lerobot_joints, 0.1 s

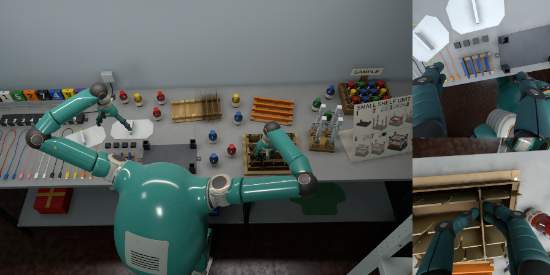R joints 111 111 -80 125 108 -79 -66, 397 -358 63, -1 9 -100, -24 97 9, 5, tips 0 -12 145, 12 10 146, -12 10 146. L joints 75 132 -11 126 -41 98 -49, 294 326 249, 0 0 -100, 0 -100 0, 126, tips 0 75 145, 12 -74 147, -12 -74 147. Torso joints 346. Base. Camera -524 -407 1551, 54 19 -82, 26 -96 -5
{"right_j1.pos": 111.1, "right_j2.pos": 111.1, "right_j3.pos": -80.2, "right_j4.pos": 124.8, "right_j5.pos": 108.0, "right_j6.pos": -79.2, "right_j7.pos": -66.1, "right_grip.pos": 4, "right_thumb_x.pos": 0.0, "right_thumb_y.pos": -11.7, "right_thumb_z.pos": 144.9, "right_index_x.pos": 11.5, "right_index_y.pos": 10.1, "right_index_z.pos": 146.3, "right_middle_x.pos": -11.5, "right_middle_y.pos": 10.3, "right_middle_z.pos": 146.0, "left_j1.pos": 74.8, "left_j2.pos": 131.7, "left_j3.pos": -10.9, "left_j4.pos": 126.2, "left_j5.pos": -40.7, "left_j6.pos": 98.1, "left_j7.pos": -49.1, "left_grip.pos": 100, "left_thumb_x.pos": 0.0, "left_thumb_y.pos": 75.1, "left_thumb_z.pos": 145.5, "left_index_x.pos": 11.5, "left_index_y.pos": -74.1, "left_index_z.pos": 146.5, "left_middle_x.pos": -11.5, "left_middle_y.pos": -74.1, "left_middle_z.pos": 146.5, "t1.pos": 346.1, "forward.pos": 0.0, "left.pos": 0.0, "turn_left.pos": 0.0}

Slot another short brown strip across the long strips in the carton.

{"right_j1.pos": 112.0, "right_j2.pos": 111.1, "right_j3.pos": -79.0, "right_j4.pos": 124.3, "right_j5.pos": 109.2, "right_j6.pos": -81.1, "right_j7.pos": -66.0, "right_grip.pos": 6, "right_thumb_x.pos": 0.0, "right_thumb_y.pos": -12.2, "right_thumb_z.pos": 144.9, "right_index_x.pos": 11.5, "right_index_y.pos": 11.7, "right_index_z.pos": 146.3, "right_middle_x.pos": -11.5, "right_middle_y.pos": 11.3, "right_middle_z.pos": 146.0, "left_j1.pos": 74.9, "left_j2.pos": 131.8, "left_j3.pos": -11.0, "left_j4.pos": 126.2, "left_j5.pos": -40.7, "left_j6.pos": 98.1, "left_j7.pos": -49.1, "left_grip.pos": 100, "left_thumb_x.pos": 0.0, "left_thumb_y.pos": 75.1, "left_thumb_z.pos": 145.5, "left_index_x.pos": 11.5, "left_index_y.pos": -74.1, "left_index_z.pos": 146.5, "left_middle_x.pos": -11.5, "left_middle_y.pos": -74.1, "left_middle_z.pos": 146.5, "t1.pos": 346.1, "forward.pos": 0.0, "left.pos": -0.1, "turn_left.pos": 0.0}
